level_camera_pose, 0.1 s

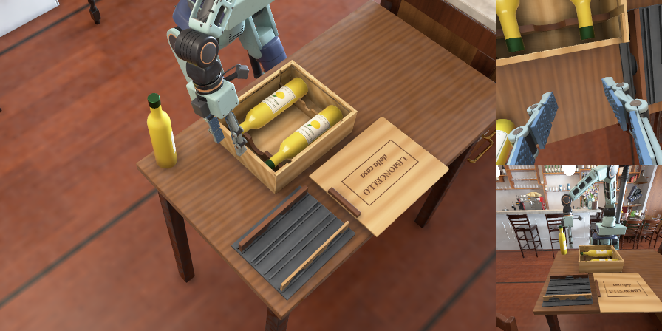R -40 1118 773, 21 97 -13, 72 -24 -65, 63. Base. Camera 1287, 0 85 53, 100 -1 0
R490779443521597487572476435063 B500500500

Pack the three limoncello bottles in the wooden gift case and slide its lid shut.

R484777445507597479573481434063
